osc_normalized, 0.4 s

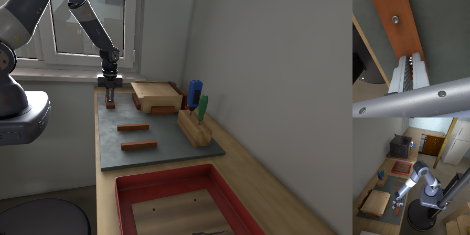R 409 233 48, 0 0 -100, 100 1 0, 8. Base. Camera 354 -726 454, 36 82 -44, 93 -34 14

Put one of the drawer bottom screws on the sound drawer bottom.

[-0.001, 0.003, 0.056, 0.006, 0.002, 0.000, 0.99, 0.000, 0.000, 0.000]
